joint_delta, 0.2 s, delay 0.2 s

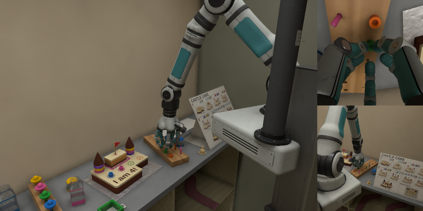R joints -35 36 122 4 18 -18, 428 263 932, 5 6 -100, 65 76 8, 27, tips 0 -16 147, 17 -5 147, 15 20 146, -14 20 147, -17 -5 146. Torso joints 809. Camera -439 674 1441, 87 -37 -31, -40 -92 -1

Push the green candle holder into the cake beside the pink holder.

R500535487502478498499i500500500m500500500r501500500l500500500
